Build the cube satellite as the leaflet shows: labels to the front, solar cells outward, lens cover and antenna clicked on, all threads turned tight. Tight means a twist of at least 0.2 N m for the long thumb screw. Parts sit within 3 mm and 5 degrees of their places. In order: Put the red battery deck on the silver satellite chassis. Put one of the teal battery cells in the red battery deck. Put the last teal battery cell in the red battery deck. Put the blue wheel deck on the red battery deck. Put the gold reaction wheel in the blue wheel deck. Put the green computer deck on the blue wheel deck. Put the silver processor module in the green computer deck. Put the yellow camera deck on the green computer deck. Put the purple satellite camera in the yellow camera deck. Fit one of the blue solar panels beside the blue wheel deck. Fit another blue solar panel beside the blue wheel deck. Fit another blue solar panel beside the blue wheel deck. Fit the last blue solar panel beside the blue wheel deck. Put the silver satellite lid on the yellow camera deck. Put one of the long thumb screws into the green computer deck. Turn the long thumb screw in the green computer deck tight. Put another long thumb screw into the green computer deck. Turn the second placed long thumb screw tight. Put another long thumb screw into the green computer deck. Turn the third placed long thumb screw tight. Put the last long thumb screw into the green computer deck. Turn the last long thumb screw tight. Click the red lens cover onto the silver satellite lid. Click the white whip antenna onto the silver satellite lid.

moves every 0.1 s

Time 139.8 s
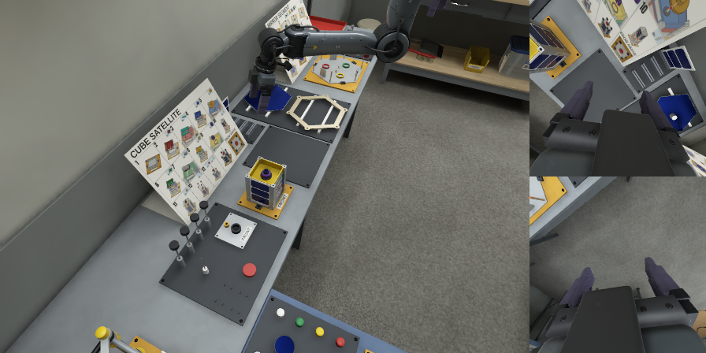C550 R698649625500600500571500570094e740516633 L494665475479598493474501597086e595611477

L478488546501523500500
L470488542501524500500
L462488534500523500500
L457489530500521499500
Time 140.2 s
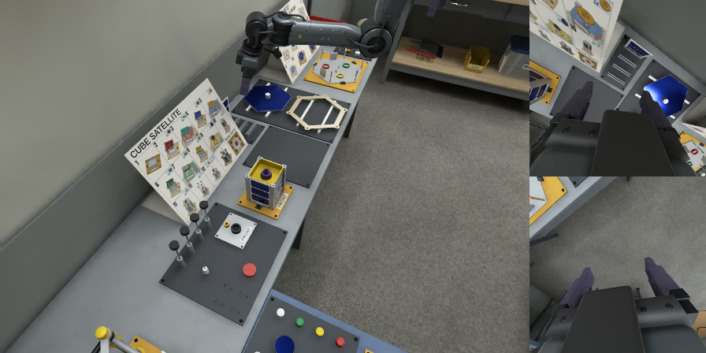C550 R698649625500600500571500570094e740516633 L481660494479598502510500600086e583610483

L455489526500521499500
L456492524501520500500
L466508519501515500500
L477525513500510500500
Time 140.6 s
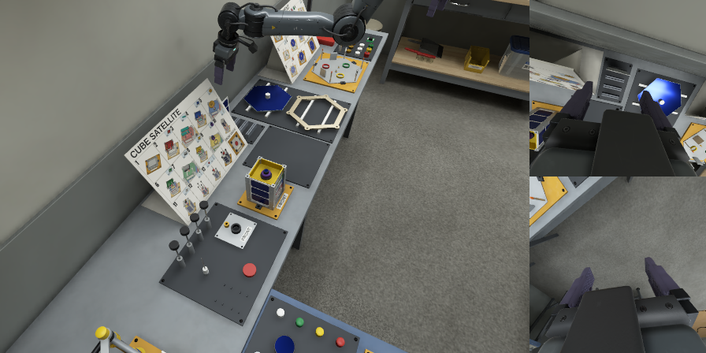C550 R698649625500600500571500570094e740516633 L462658504481598508538500593086e563603489

L489541506500506500500
L497549502
L501547499
L502539499500499501500
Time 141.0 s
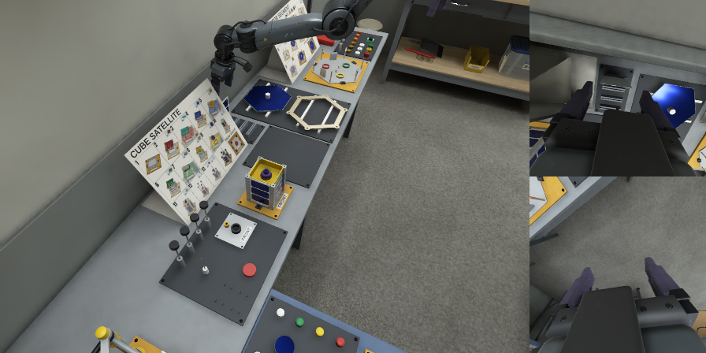C550 R698649625500600500571500570094e740516633 L460677506482598509543500590086e556599489

L501522498
L501507499
hold
hold
hold
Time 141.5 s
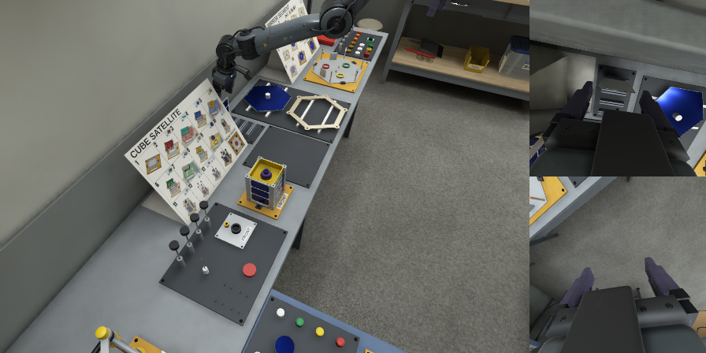C550 R698649625500600500571500570094e740516633 L460683506481598509542500591086e554598489

hold
hold
L500509500
L500516500500500500460
L500511500500500500460
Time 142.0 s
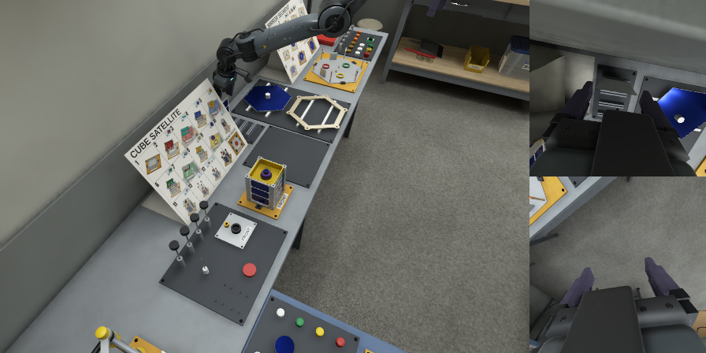C550 R698649625500600500571500570094e740516633 L460687506482598509542500591086e552597489

L500503499500500500460
hold
L500500500500500500460
L500500501500500500490
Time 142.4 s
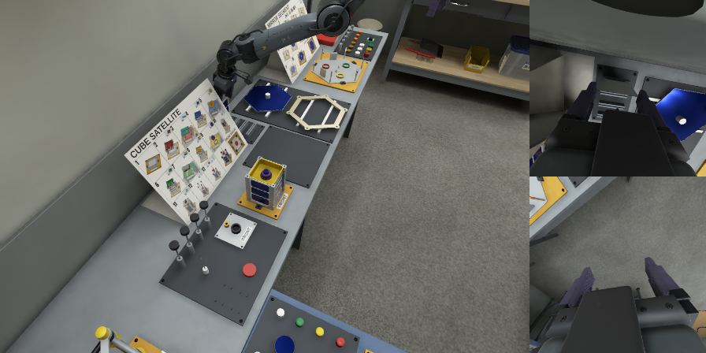C550 R698649625500600500571500570094e740516633 L460687506482598509542500591073e552597489

L500500500500500500490
L500500500500500501490
hold
L499500500500500500500
hold
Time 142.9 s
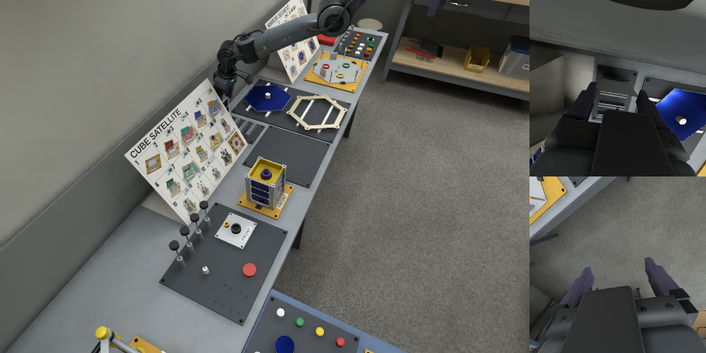C550 R698649625500600500571500570094e740516633 L460687506481598509542500591073e552597489

hold
hold
L500484501
L500467500
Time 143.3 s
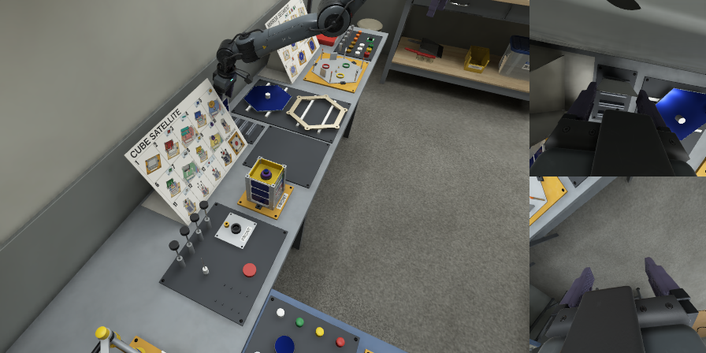C550 R698649625500600500571500570094e740516633 L460684506481598509542500591073e554598489

L501457499
L504454497
L518463488
L533477479
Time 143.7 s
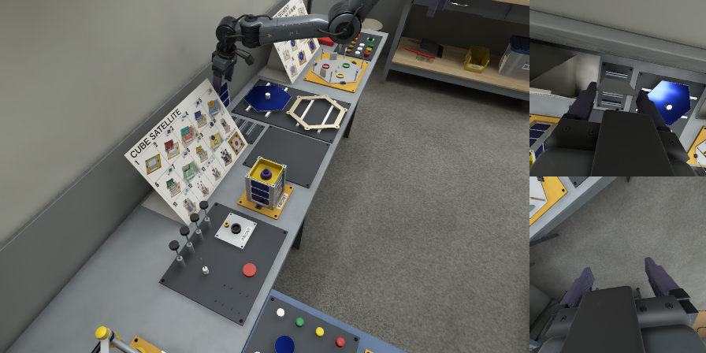C550 R698649625500600500571500570094e740516633 L463666504481598509542500591073e563603488

L542488473
L542492472500500500500
L542494471
L542494470
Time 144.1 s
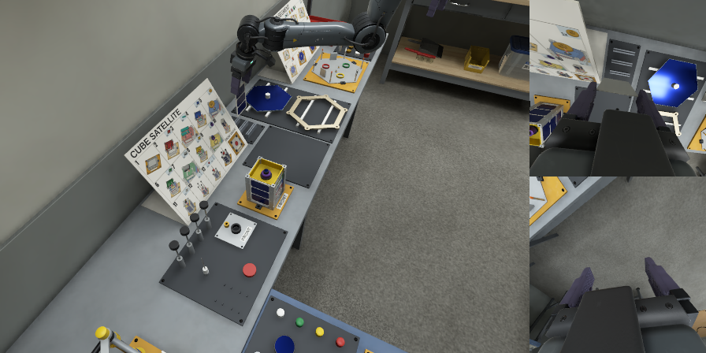C550 R698649625500600500571500570094e740516633 L481661491480598509542500591073e582609488

L537493466
L531493460500500500500
L524493455
L518493453
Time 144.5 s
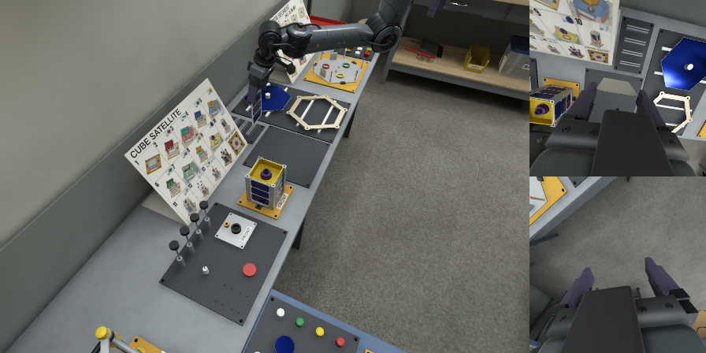C550 R698649625500600500571500570094e740516633 L495658474480597509542500591073e593610492

L514493452
L514493451500500500500
L514492451
L513492451
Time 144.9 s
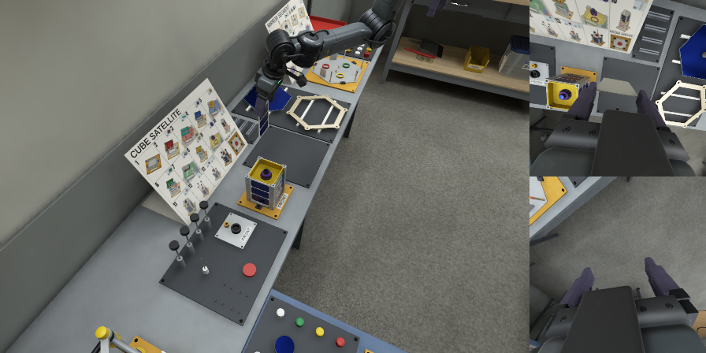C550 R698649625500600500571500570094e740516633 L501655452480597510543500590073e587609496

L512493451
L513494451500500500500
L513496451
L513497451
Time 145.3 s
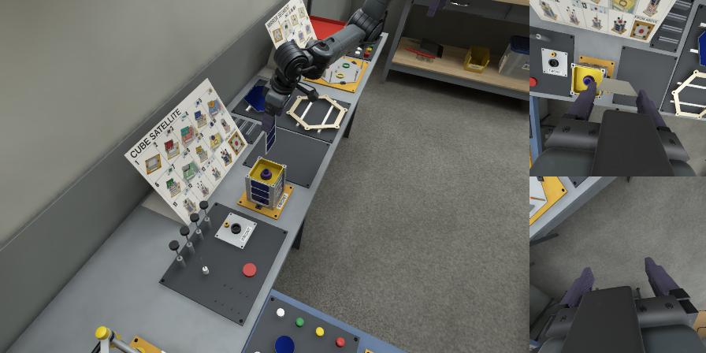C550 R698649625500600500571500570094e740516633 L507652430479597510543499590073e577608491

L513499451
L513501452
L511503460
L508504470
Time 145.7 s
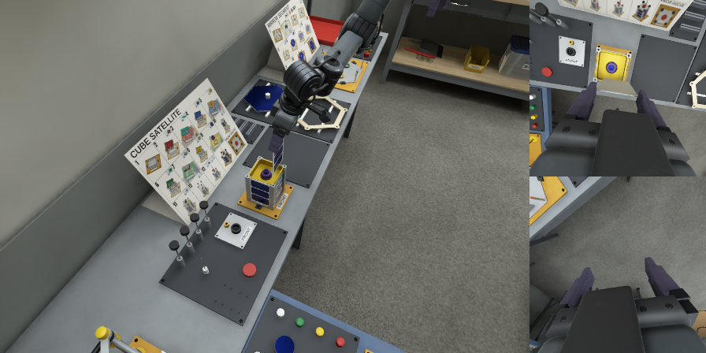C550 R698649624500600500571500570094e740516633 L512653410479597510543499590073e571607480

L505503484
hold
L500500501500500501500
hold
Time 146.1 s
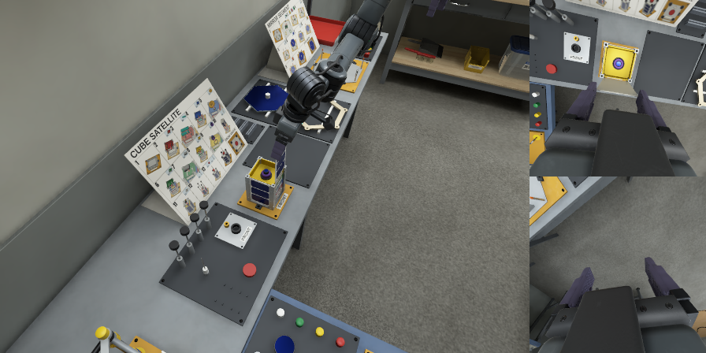C550 R698649625500600500571500570094e740516633 L513653406479597510543500590073e570606477

L500500500500500500500
hold
hold
L499503500
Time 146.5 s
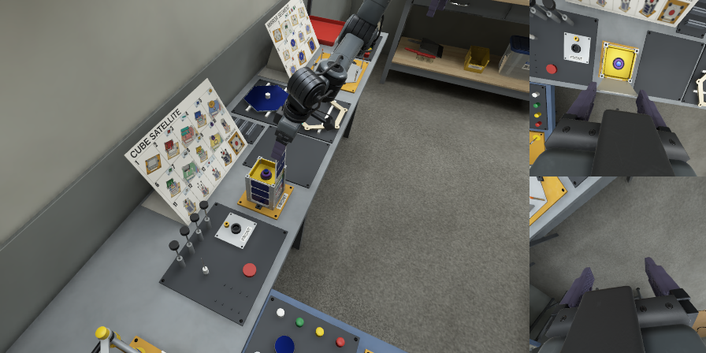C550 R698649625500600500571500570094e740516633 L513653406479597510543500590073e570606477

L499505499501499501500
L500506499
L500507500
L500508500
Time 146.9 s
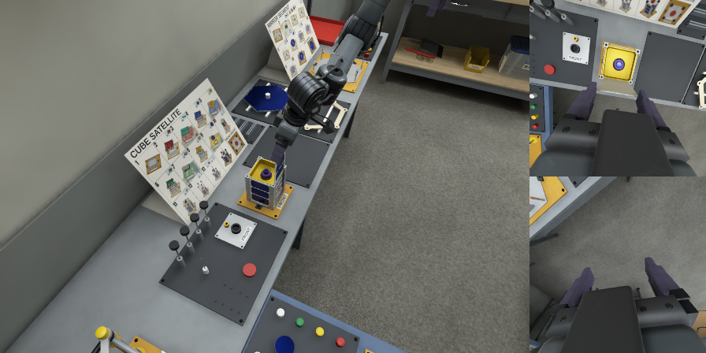C550 R698649625500600500571500570094e740516633 L513656406478597511542500591073e570606477

L500507500
hold
hold
L500500500
hold
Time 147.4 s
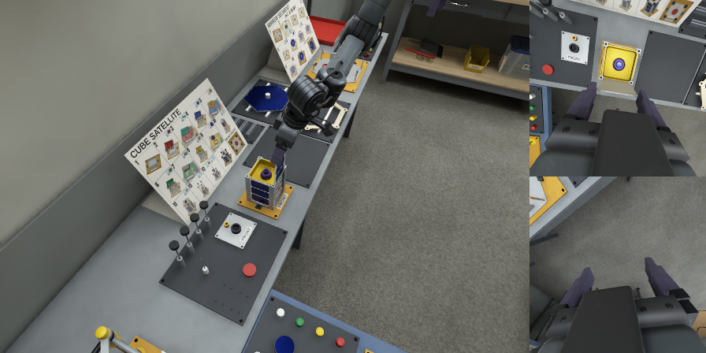C550 R698649625500600500571500570094e740516633 L513658406478597511542500591073e571606476

L500502500
L500514500
L500528500
L501536500
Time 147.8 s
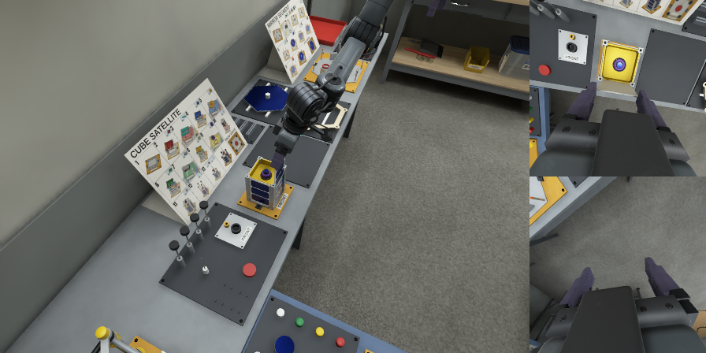C550 R698649625500600500571500570094e740516633 L513665406478597511542499591073e573607475

L500537500
L500532500
L500526500
L500519500
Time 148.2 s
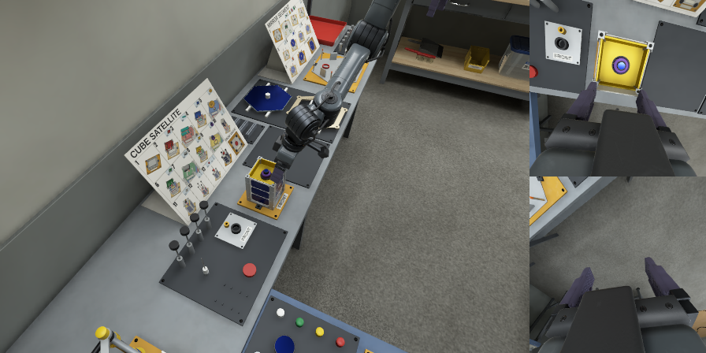C550 R698649625500600500571500570094e740516633 L513679406478597511542499591073e576608471

L500513500
L500506500
hold
L500500500
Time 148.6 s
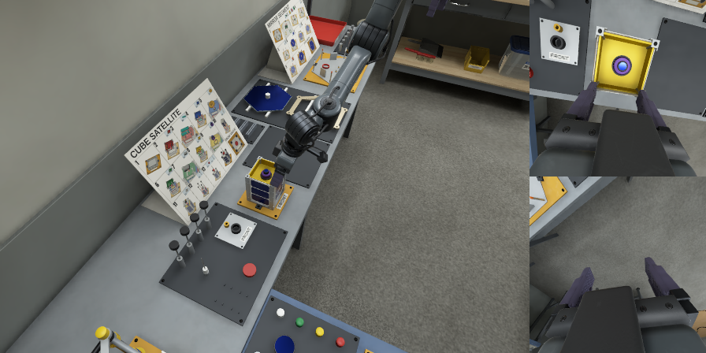C550 R698649625500600500571500570094e740516633 L513683406478597511542500591073e577608470

hold
L500500500500500500513
hold
hold
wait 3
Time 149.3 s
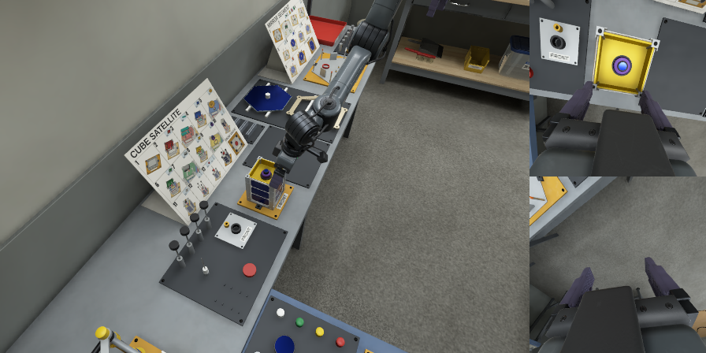C550 R698649625500600500571500570094e740516633 L513683406478597510542500591086e577608470

hold
hold
L500491500
L500483500
L500487500
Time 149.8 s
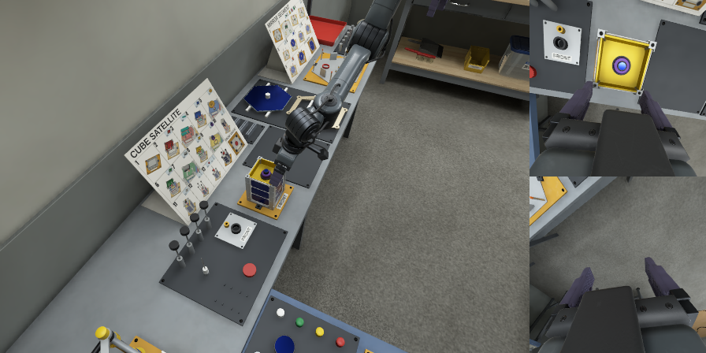C550 R698649625500600500571500570094e740516633 L513679406478597510542500591086e576608471

hold
hold
hold
B500501501
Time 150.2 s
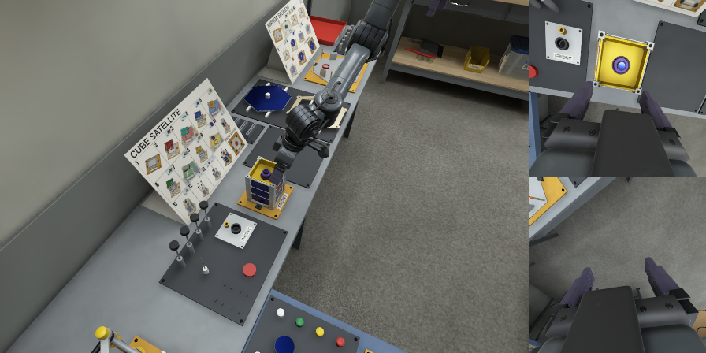C550 R698649625500600500571500570094e740516633 L513678406478597510542500591086e576608472

B499506504
B498516509
B497527516
B496537523
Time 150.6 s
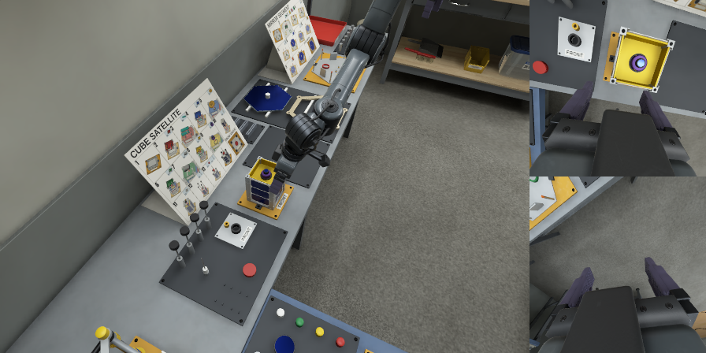C550 R689649620500600500568500573094e732516630 L512678394478597510538500592086e573608464

B495546529
B494554534
B493559537
B493562539
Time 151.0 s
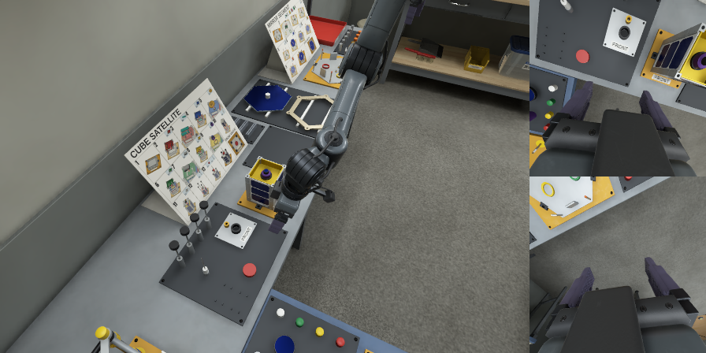C550 R662649604500600500560500580094e706516620 L511678360477597507528500596086e565608438

B492563540
B492563540
B493561538
B493557536
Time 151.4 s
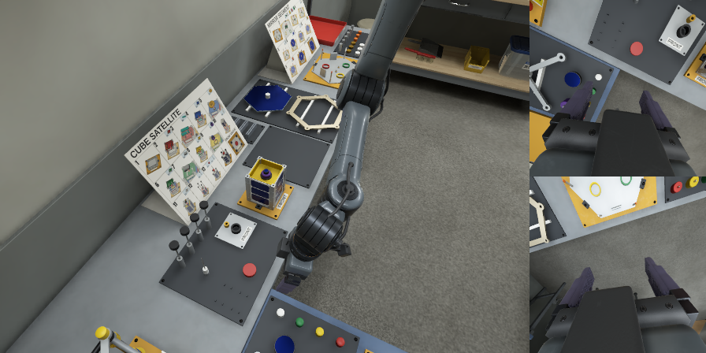C550 R635649582500600500550500587094e676516603 L514678322476597504516500599086e558608406

B494550532
B495543527
B496534522
B497524515
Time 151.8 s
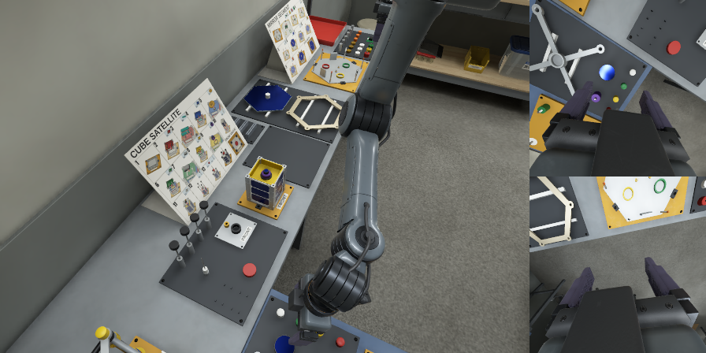C550 R619649566500600500543500590094e656516589 L519678297476597502509500600086e556608382

B499513508
hold
hold
hold
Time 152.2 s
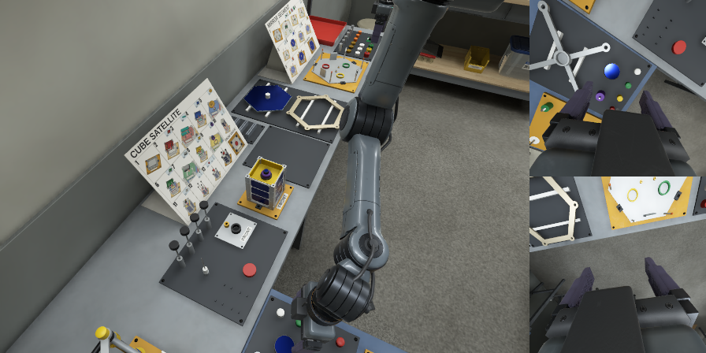C550 R617649565500600500542500591094e653516587 L519678295476597502508499600086e555608379

hold
hold
hold
L493505513500500499496
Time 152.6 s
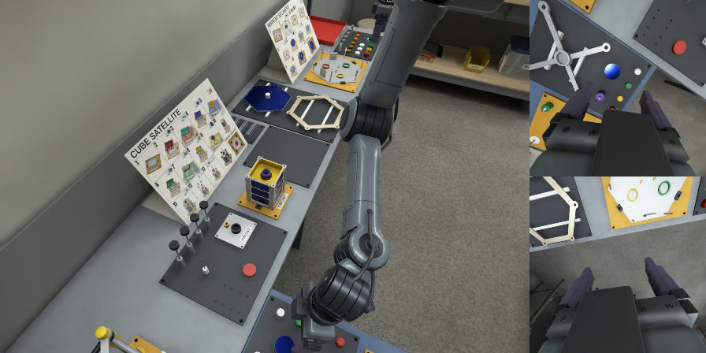C550 R617649565500600500542500591094e653516587 L519678295476597502508500600086e556608379

L486510527500500498491
L481514538500500497500
L479515540499500496487
L478515542499501496500
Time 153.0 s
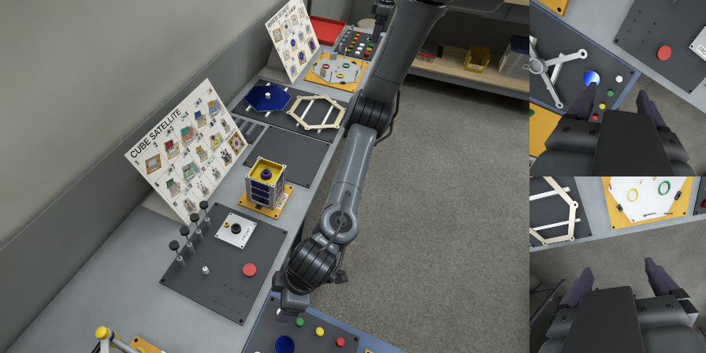C550 R617649565500600500542500591094e653516587 L511684312481598501508500600073e560610389

L478515543500501496495
L477515543500500497500
L478516543500500497495
L478516543500500496500
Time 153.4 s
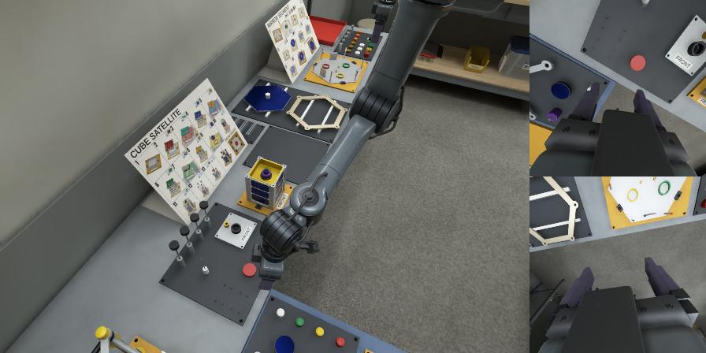C550 R617649565500600500542500591094e653516587 L501691332487599501508500600063e565611396

L478516542500500496495
L478515542500501497500
L478515543500501497496
L477515543499500496500
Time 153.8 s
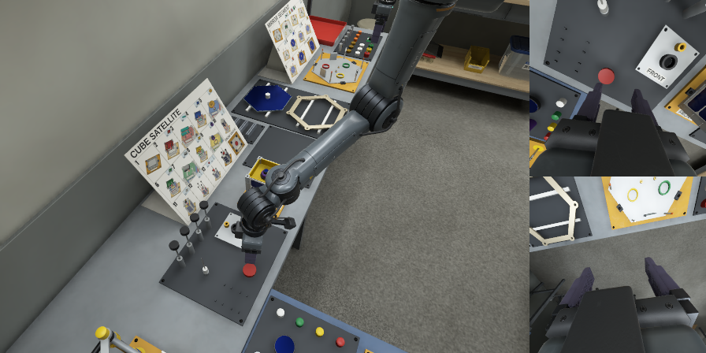C550 R617649565500600500542500591094e653516587 L491698351493600501509500600054e566611397

L477515543500500496495
L478515543500500497500
L478514541500500497500
L482512535500501497500
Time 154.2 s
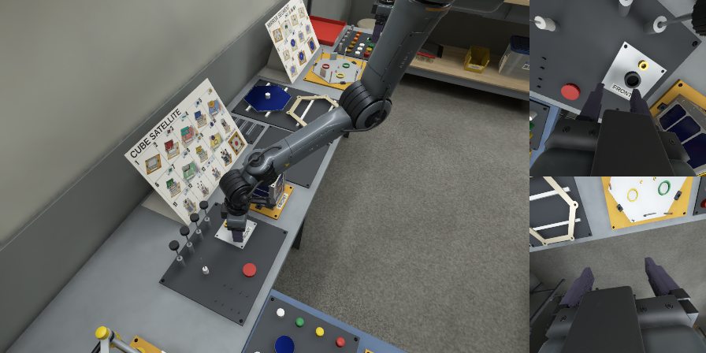C550 R617649565500600500542500591094e653516587 L482705370498600500509500600049e560610398

L486509526500501498500
L493505514500500499500
hold
L500500500
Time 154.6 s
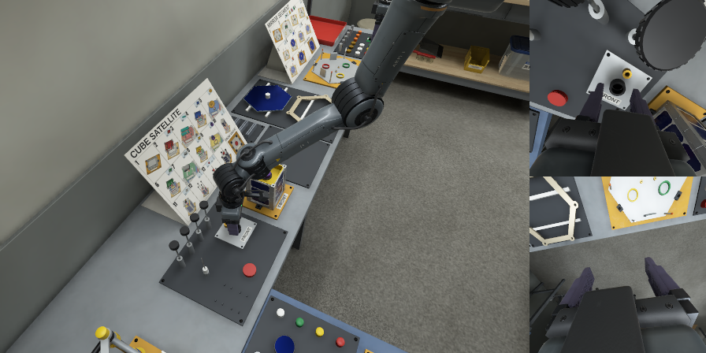C550 R617649565500600500542500591094e653516587 L479707375500600500509500600049e555609398

hold
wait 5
L500500501
L500500502
hold
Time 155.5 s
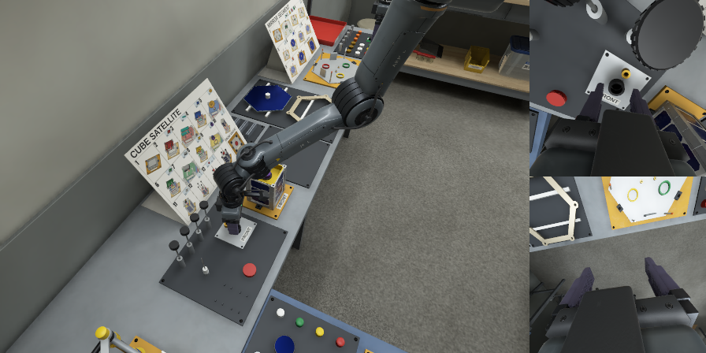C550 R617649565500600500542500591094e653516587 L479707375500600500510500600049e555609399

hold
hold
L500506499
L500512499500500499500
L500513500
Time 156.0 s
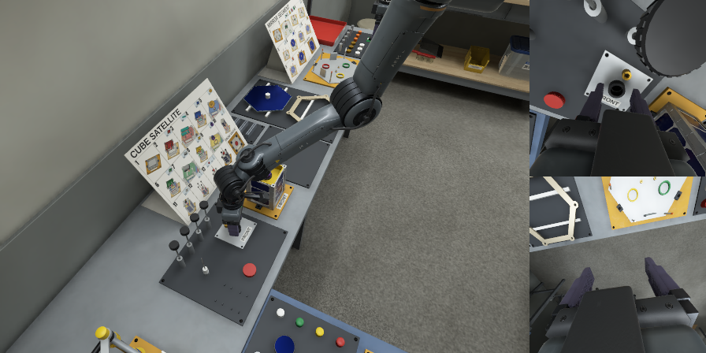C550 R617649565500600500542500591094e653516587 L479709375500600500510500600049e553609398

L500512500
L501507499
L500502500
hold
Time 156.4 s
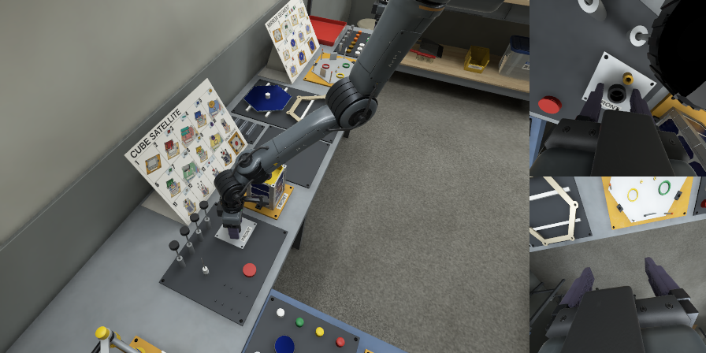C550 R617649565500600500542500591094e653516587 L479713375501600500509500600049e551608397

L500500500500500500460
L500500500500500500460
L500500500500500500460
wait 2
L500500500500500500463
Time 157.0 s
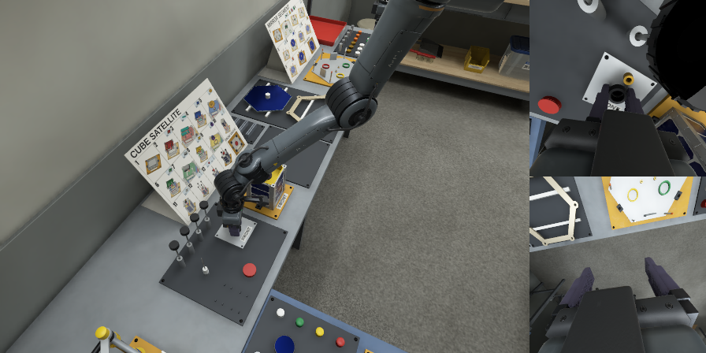C550 R617649565500600500542500591094e653516587 L479713375501600500509500600031e551608397

hold
hold
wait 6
L501485502e510502508
L502471504
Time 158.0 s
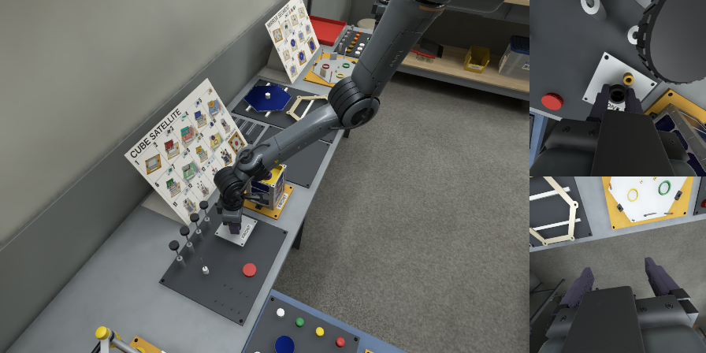C550 R617649565500600500542500591094e653516587 L479708376500600500509500600031e553609399

L505462509
L509458513
L512458517
L513459519
